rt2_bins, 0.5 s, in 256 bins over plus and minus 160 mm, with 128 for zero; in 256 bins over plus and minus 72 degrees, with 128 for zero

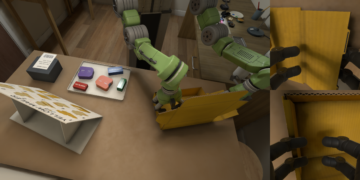R 544 -82 74, 1 19 -98, 5 98 19, 21, tips 18 -19 131, 18 19 130, -18 19 130, -18 -19 131. L 556 231 11, -1 -29 -96, 4 96 -29, 46, tips 19 31 130, 18 -31 131, -18 -31 131, -18 31 131. Base. Camera 802 -322 642, -54 17 -82, 21 98 6

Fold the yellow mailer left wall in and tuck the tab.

0 128 128 128 128 128 128 204 128 128 128 128 128 128 128 128 128 128 128 128 126 91 177 134 127 127 162 128 128 128 128 128 128 128 128 128 128 128 128 128 128 128
